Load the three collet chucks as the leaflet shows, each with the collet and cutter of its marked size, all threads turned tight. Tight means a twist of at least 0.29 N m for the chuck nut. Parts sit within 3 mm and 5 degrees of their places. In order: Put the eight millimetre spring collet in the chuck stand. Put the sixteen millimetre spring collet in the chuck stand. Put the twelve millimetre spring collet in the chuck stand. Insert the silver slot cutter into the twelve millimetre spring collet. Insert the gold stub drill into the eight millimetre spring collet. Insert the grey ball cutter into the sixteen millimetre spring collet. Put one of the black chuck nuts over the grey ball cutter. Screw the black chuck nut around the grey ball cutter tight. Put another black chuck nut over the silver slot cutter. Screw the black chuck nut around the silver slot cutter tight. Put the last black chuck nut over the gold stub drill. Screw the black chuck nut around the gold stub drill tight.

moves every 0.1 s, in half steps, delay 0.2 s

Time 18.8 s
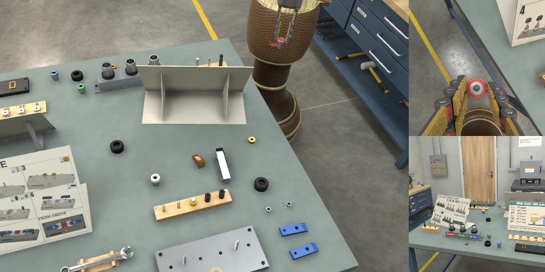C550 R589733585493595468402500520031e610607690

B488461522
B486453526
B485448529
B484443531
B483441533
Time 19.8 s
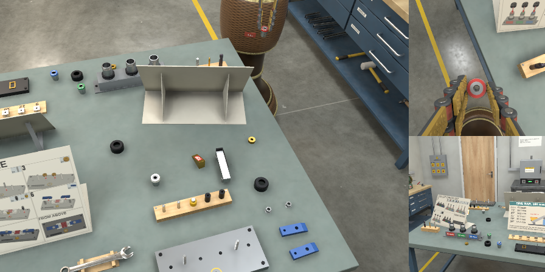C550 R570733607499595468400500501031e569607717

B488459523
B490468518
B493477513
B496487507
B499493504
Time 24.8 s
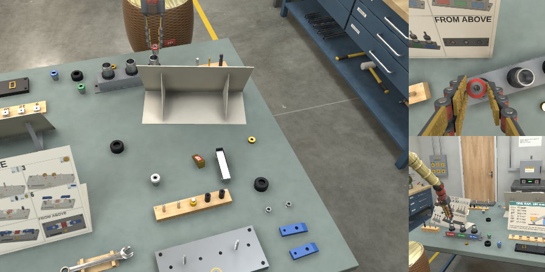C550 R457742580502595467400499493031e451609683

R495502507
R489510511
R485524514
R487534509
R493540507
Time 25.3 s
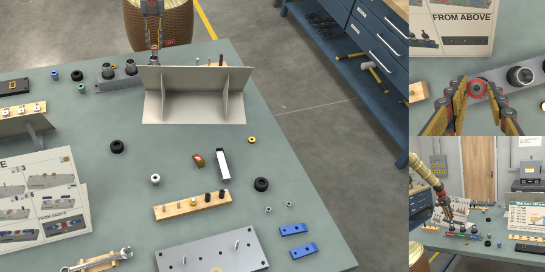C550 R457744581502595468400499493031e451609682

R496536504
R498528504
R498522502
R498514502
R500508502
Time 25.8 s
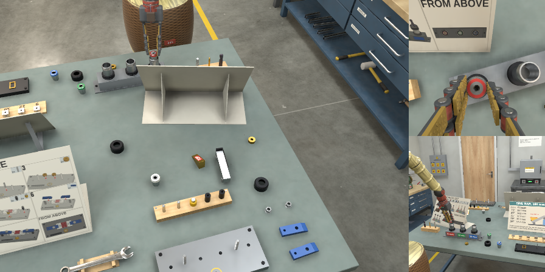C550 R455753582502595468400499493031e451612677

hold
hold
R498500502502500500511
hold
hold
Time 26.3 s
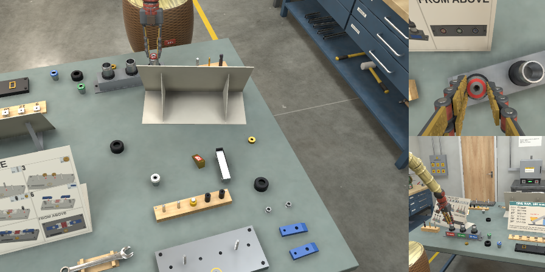C550 R455756582502594467400499493031e451613675

hold
R500496502
hold
hold
hold
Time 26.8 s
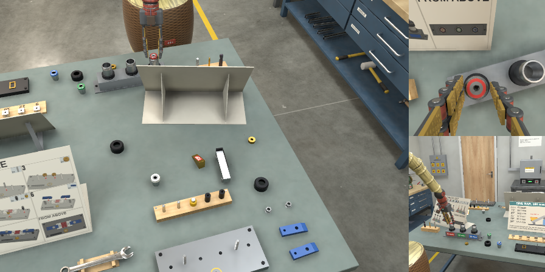C550 R455756582502595468400499493042e451613675

R498484502
R494468503498502500514
R470452499498508500500
R441448498500514500500
R409458493500520498500
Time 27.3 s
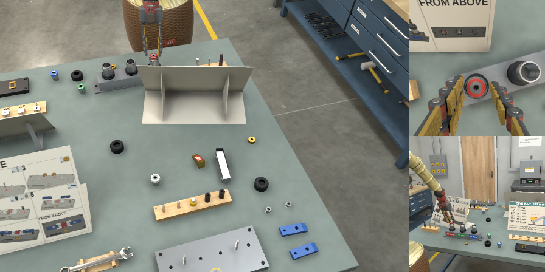C550 R454752582501595467400499494042e451612677

R389476491500524500500
R376492491500528500500
R376498489500528502500
R376502491500528502500
R377504493500526502500
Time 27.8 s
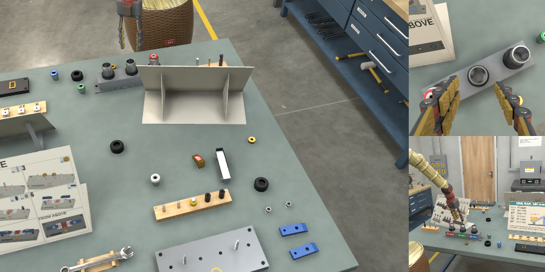C550 R430746579496595468401501513056e446610680

R377508495500526502500
R377512493500526502500
R379514492500524502500
R379516492500524504500
R381518492498522504500
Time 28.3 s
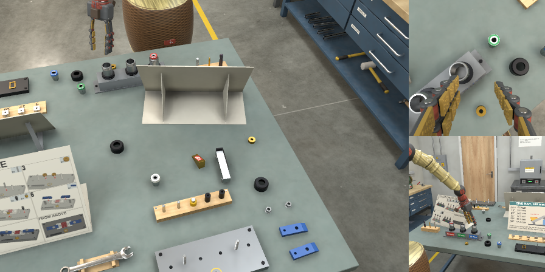C550 R399748577490595470406501535056e436613672

R383522494498522502500
R383524494498520502500
R385528494500518502500
R393532493500516502500
R407534496500514502500
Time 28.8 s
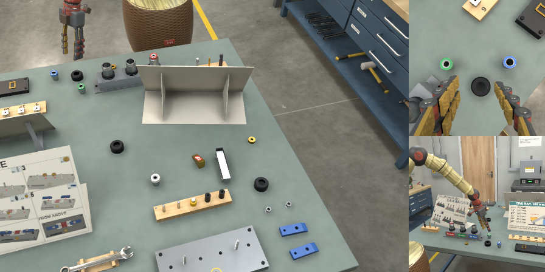C550 R369754574484595472414501551056e423620663

R429534497498512504500
R450532499498508504500
R474528499
R488522501500502502500
hold
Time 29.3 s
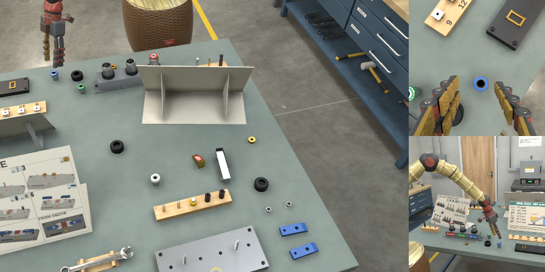C550 R350763572481595474419500559056e411628655

R500502502
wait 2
R500496502
hold
R502494502
R504494504
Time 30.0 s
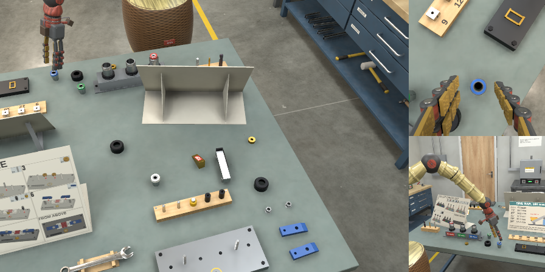C550 R349766572480595474420499560056e409630653

hold
hold
hold
R498506502498500500490
R498514504
R499528506
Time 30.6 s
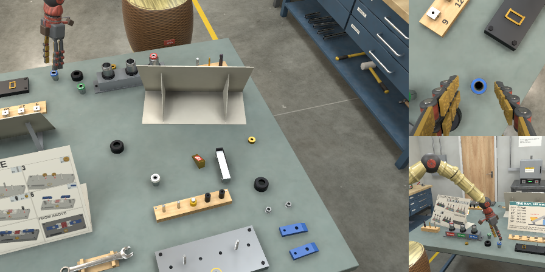C550 R349765572480595474420499560056e409630654

R498536504500500500500
R498538504
R500530504
R500518504
R502508502
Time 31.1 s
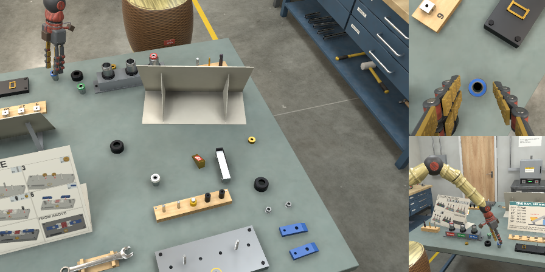C550 R348773572481595474420500560047e407634651

R500502502
hold
hold
R502496504500500500475
hold
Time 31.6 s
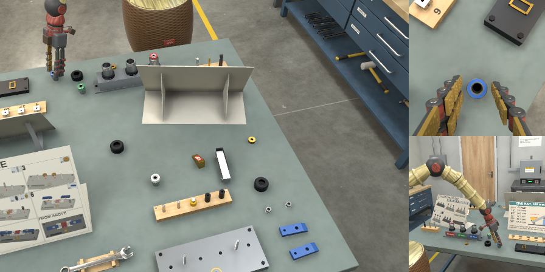C550 R348776572480594474420500560046e406636650

hold
hold
R500496502
hold
hold
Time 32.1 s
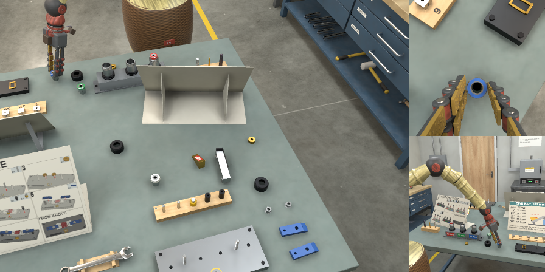C550 R348776572480594474420500560031e406636650

hold
hold
hold
R500482502
R502468502
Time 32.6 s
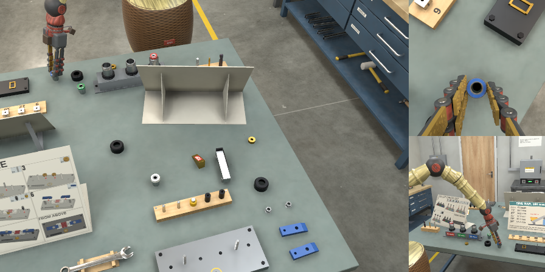C550 R348776572480595474420500560031e406636650

R502452502
R502448504
R500462502
hold
R500496502
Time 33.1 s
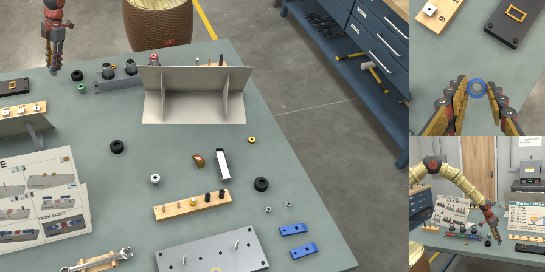C550 R348768572480594474420500560031e408632653

hold
hold
hold
hold
R502496504
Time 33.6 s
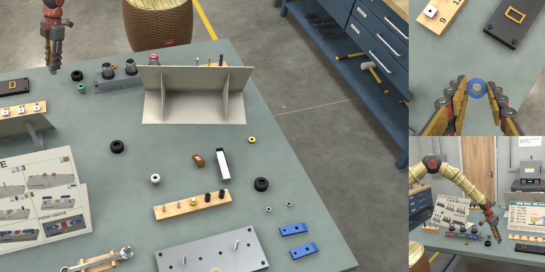C550 R348768572480595474420500560031e408631653

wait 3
R502482502
R508468501
R526448499500496500500
R548436501500492500500
R572428497500490500500
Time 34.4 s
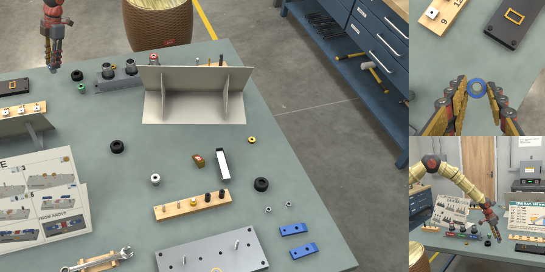C550 R349765572480594474420500560031e410630654

R588430493500488500500
R598438492500484500500
R602444492500482498500
R604450491500482498500
R606454491500482498500
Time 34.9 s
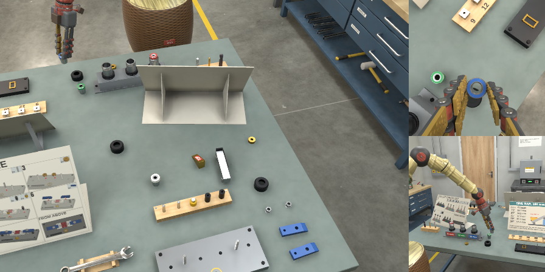C550 R367750571482594472415499552031e422620662

R608460491500482498500
R608466491502480498500
R600478492502480498500
R586490493500482500500
R566508497500488498500
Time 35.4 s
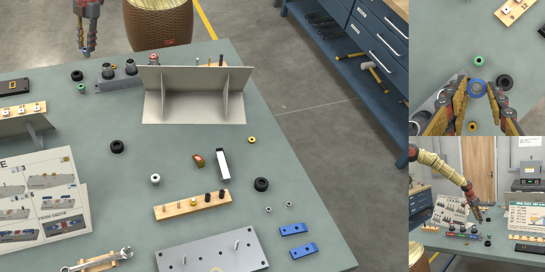C550 R393739568487594470408499538031e434614669

R546518497500492498500
R526520499500494498500
R510516503
R504506504
hold
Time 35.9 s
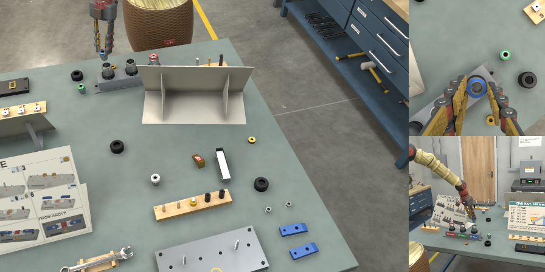C550 R408742567490595469404499529031e438613669

hold
hold
R500508502498500500500
R500520502
R500536504
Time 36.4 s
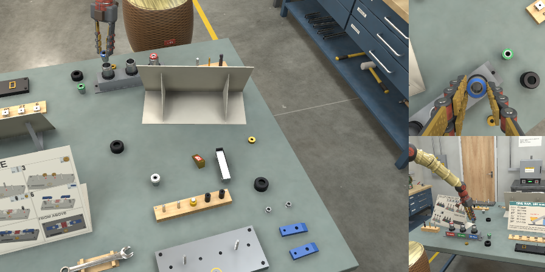C550 R408743567491595469404500528031e438614669

R500540502
R500542504
R500532504
R502522504
R502512504
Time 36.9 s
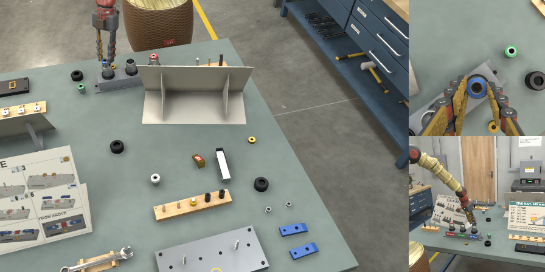C550 R408753567491594468404500528031e436617664

R502506504
hold
hold
R500500504500500500511
hold
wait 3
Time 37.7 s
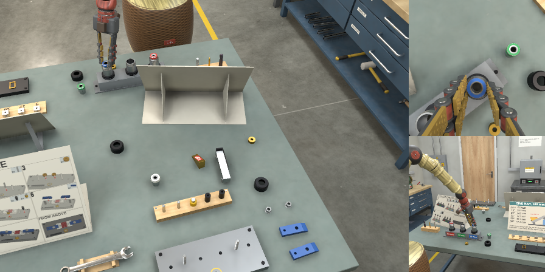C550 R408756567491594468404500528031e436618662

hold
hold
hold
hold
hold
R502484502
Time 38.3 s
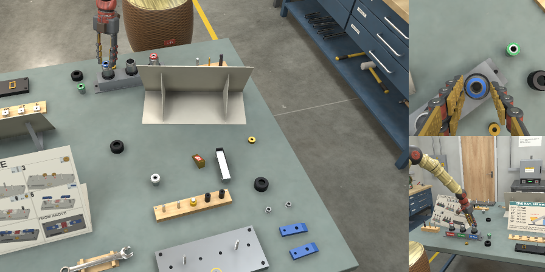C550 R408756567491594468404500528042e436618662

R500470500500500500514
R487448495500502500500
R471440491500504500500
R443460474500508500500
R420496462502512500500
R411530455502514500500
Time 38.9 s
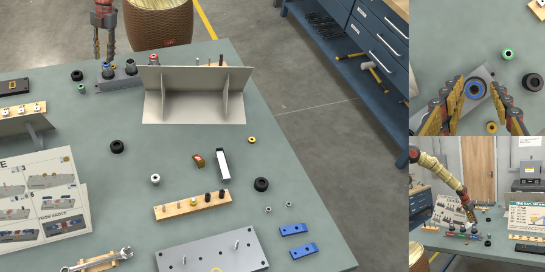C550 R406748565490594468404500529042e436616665

R417544458500512500500
R434554469500510502500
R452554479498506502500
R469550489498504502500
R483542496
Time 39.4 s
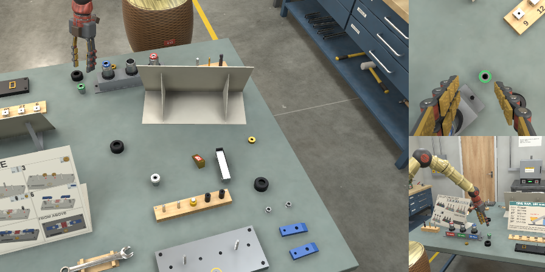C550 R386755555488595471408500538056e426624652

R494530499
R498518500
hold
hold
hold
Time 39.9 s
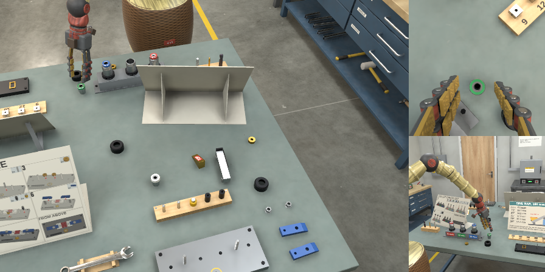C550 R381765553487595471408500540056e422630646

hold
R502508504500502500490
R502522504
R502538504500500500500
R502542504
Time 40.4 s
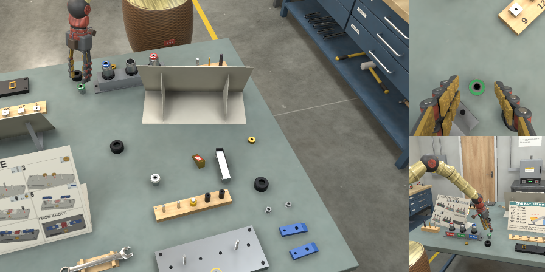C550 R381767553487595471409500541056e422631646

R502536504
R502524504
R500508502
hold
hold
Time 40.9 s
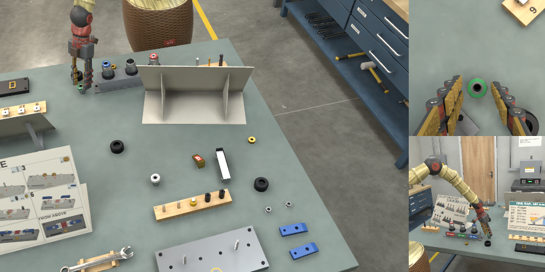C550 R381776553487595471409500540046e420635642

R502496504500500500475
hold
hold
hold
hold
hold
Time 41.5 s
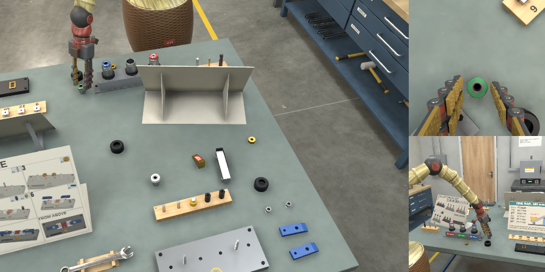C550 R381776553487595471409500540041e420636641

hold
hold
hold
hold
R500484502
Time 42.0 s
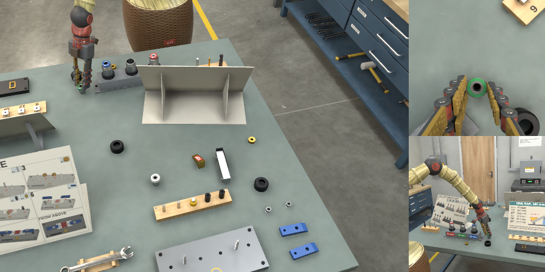C550 R381776553487595471408500540031e420636641

R500468502
R500452502
R500446504
R502462504
hold
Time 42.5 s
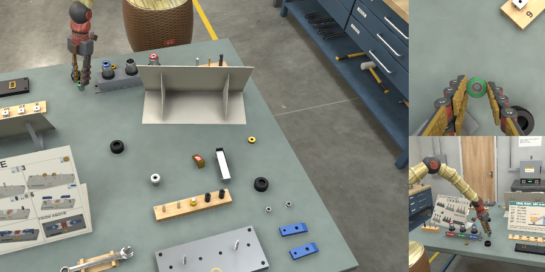C550 R381771553487595471408500540031e421633643

hold
R500496500
R500494502
hold
R502492504
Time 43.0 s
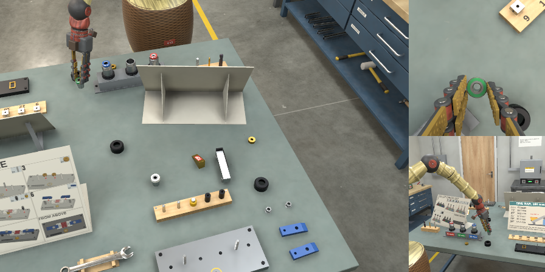C550 R381768553487595471408500540031e422631645

R504484502
R510470497500498500500
R529450489500494500500
R552436483500490500500
R577430482500488500500
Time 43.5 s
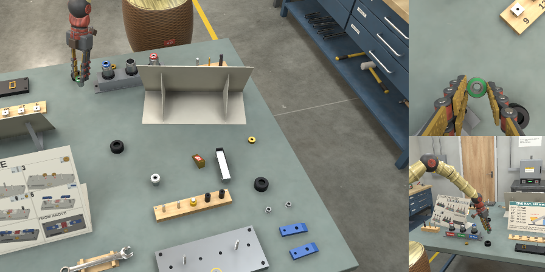C550 R383764552487595471408500540031e422630646

R591432485500484500500
R600438496500484500500
R602440510500484498500
R601444528500484498500
R597448544500484498500
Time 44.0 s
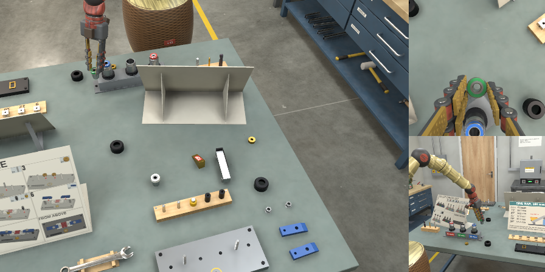C550 R403749549490595469404499528031e432623652

R589458561500484500500
R580466574500486498500
R565480580500490498500
R548492577502494498500
R533510565502496500500
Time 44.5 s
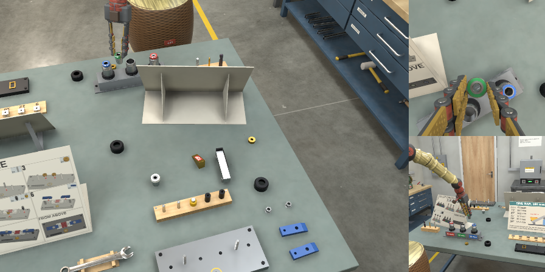C550 R426738562494594467401499516031e443613668

R519518548
R509522529502498500500
R503516514
R501508506
hold
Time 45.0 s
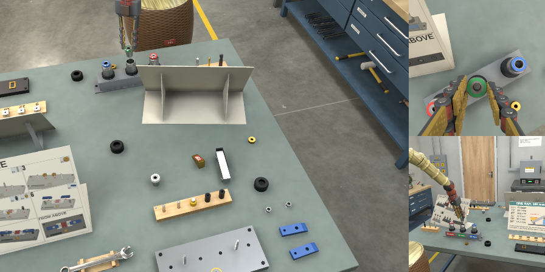C550 R432742574495595468401499513031e446610678

hold
hold
hold
R498498502
hold
hold
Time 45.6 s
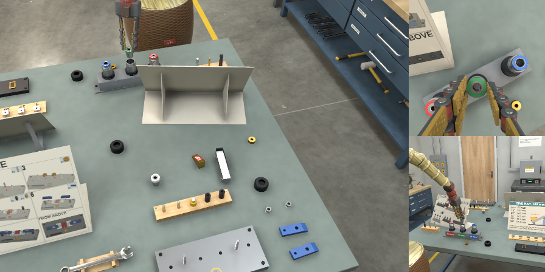C550 R432743575495595468401499513031e445611677

hold
R500506504498500500500
R500520502
R500536502498500498500
R500542502
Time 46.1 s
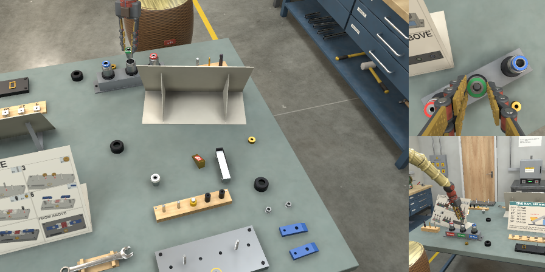C550 R432744575495595468401499513031e445611677

R500540504
R500532504
R500520502
R500512504
R500504504
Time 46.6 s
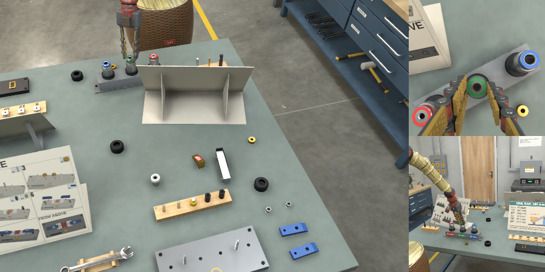C550 R432755574496594467401500513031e444614671

hold
hold
R500500502500500500511
hold
hold
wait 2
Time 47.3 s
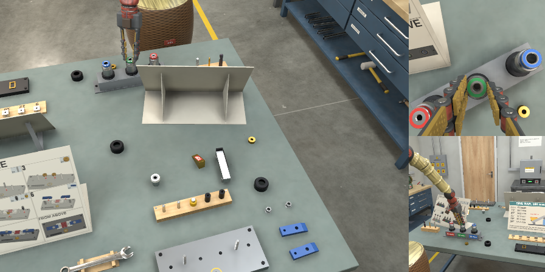C550 R432756574496594467401500513031e444615670

hold
hold
hold
hold
hold
R500484502
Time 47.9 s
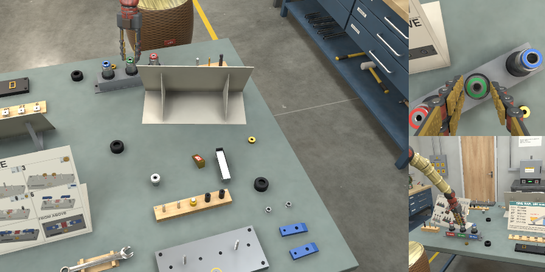C550 R432756574496594467401500513042e444615669

R506470503500498500492
R535460508500492500500
R568464517502486500500
R599472522502480500500
R615478522502476500500
R621488524502474500500
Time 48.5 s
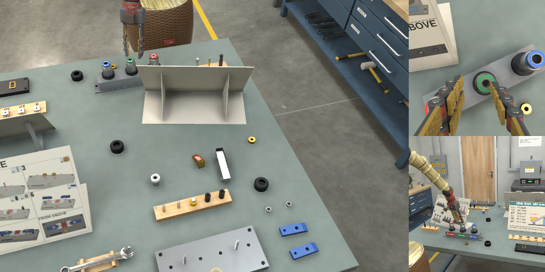C550 R438750576497594467400500508042e446613674

R621490524502472498500
R619494526502472498500
R619498526502472498500
R619502526502472498500
R619508524502472498500
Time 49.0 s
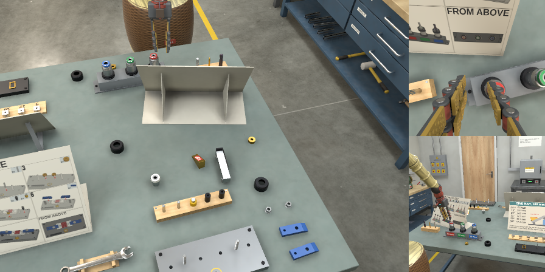C550 R467747581503595468401499487034e453611680

R607514523502474498500
R593522521502478498500
R568528515502484496500
R547532509502488496500
R525530505
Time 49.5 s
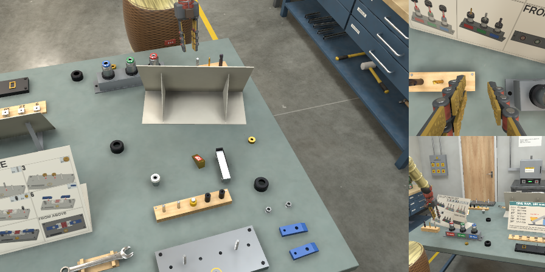C550 R495750587509595471406498465034e460612678

R510520503500496498500
R500510502
hold
hold
hold
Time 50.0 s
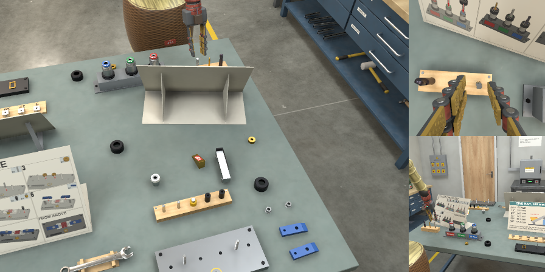C550 R502757588512595472408500460034e464614674

hold
hold
R496496500
hold
R496496500
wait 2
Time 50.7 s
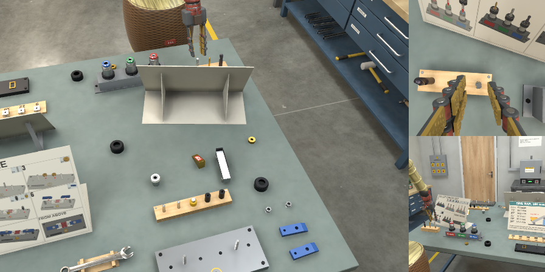C550 R501757588512595472408500460034e464614674

R496506500500500500491
R496516498
R496530498
R498536496
R496538498
R496530500
